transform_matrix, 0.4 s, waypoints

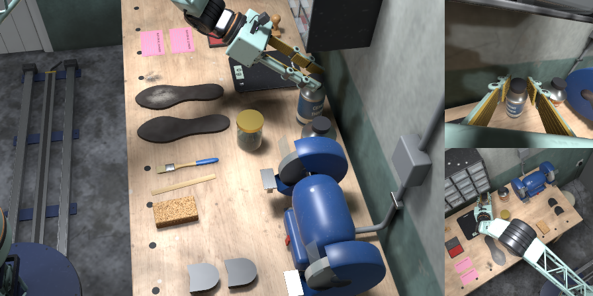R 1040 181 174, 81 -36 -46, -41 -91 0, 47. Camera 662 -812 1189, 8 61 -79, 99 -14 -1
matrix: 0.416 -0.408 0.813 1.040 -0.188 -0.913 -0.362 0.181 0.890 -0.002 -0.457 0.174; gripper: 0.047

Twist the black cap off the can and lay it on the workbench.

matrix: 0.490 -0.108 0.865 1.041 -0.054 -0.994 -0.094 0.177 0.870 -0.001 -0.493 0.161; gripper: 0.037
